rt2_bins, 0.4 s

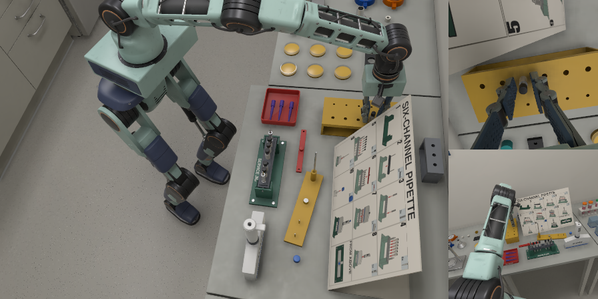R 671 202 86, 0 0 -100, -89 -46 0, 26. Base. Camera 808 -535 1079, -38 37 -85, 83 55 -13

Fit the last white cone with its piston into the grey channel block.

0 128 128 128 128 128 128 242 128 128 128
